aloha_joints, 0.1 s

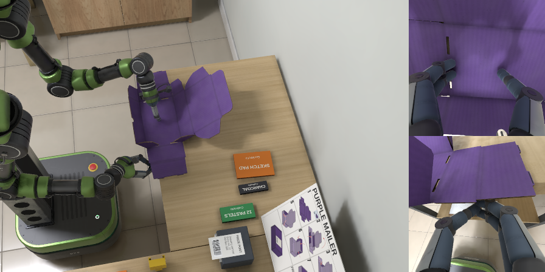R joints 8 -27 113 68 -64 33, 448 -141 750, 81 18 -55, 15 -98 -10, 0, tips 0 -2 142, 12 4 145, -12 4 146. L joints -10 6 109 37 -98 107, 509 87 801, 15 2 -99, 0 -100 -2, 75, tips 0 47 146, 12 -46 147, -12 -46 147. Torso joints 539. Base. Camera 475 -935 2434, 11 46 -88, 98 -19 2
[-0.166, 0.104, 1.901, 0.652, -1.704, 1.870, 0.60, 0.000, 0.047, 0.146, 0.012, -0.046, 0.147, -0.012, -0.046, 0.147, 0.144, -0.477, 1.970, 1.194, -1.115, 0.580, 0.00, 0.000, -0.002, 0.142, 0.012, 0.004, 0.145, -0.012, 0.004, 0.146, 0.539, 0.000, 0.000, 0.000]

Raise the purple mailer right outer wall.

[-0.168, 0.094, 1.882, 0.641, -1.688, 1.860, 0.48, 0.000, 0.040, 0.146, 0.012, -0.046, 0.147, -0.012, -0.033, 0.147, 0.302, -0.370, 1.975, 1.287, -1.502, 0.670, 0.00, 0.000, -0.005, 0.143, 0.012, 0.004, 0.146, -0.012, 0.005, 0.146, 0.538, 0.000, 0.000, 0.000]
